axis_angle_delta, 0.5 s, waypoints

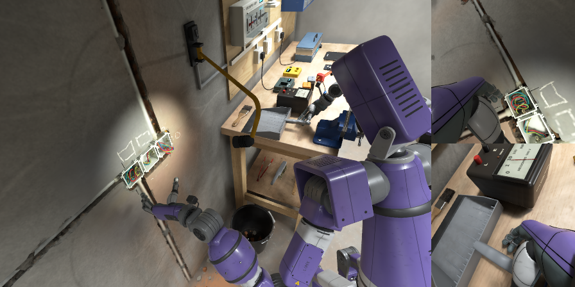R 628 -86 941, -18 81 -56, 70 -29 -65, 85, tips -12 -7 119, 21 98 125, 4 88 125, -12 81 122. L 305 644 1091, 100 6 -4, 6 -98 20, 96, tips 15 12 123, 21 -106 124, 4 -106 125, -12 -107 122. Camera -229 535 1683, 75 -14 -65, -27 -96 -11

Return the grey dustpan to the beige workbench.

right position: -0.3 -2.6 9.8; rotation: -0.72 -0.70 -0.01 12.1; gripper: 8.4; thumb: 0.0 0.0 0.1; index: 0.0 0.0 0.0; middle: 0.0 0.0 0.0; ring: 0.0 0.0 0.0
left position: 0.0 0.0 0.0; thumb: 0.0 0.0 0.0; index: 0.0 0.0 0.0; middle: 0.0 0.0 0.0; ring: 0.0 0.0 0.0
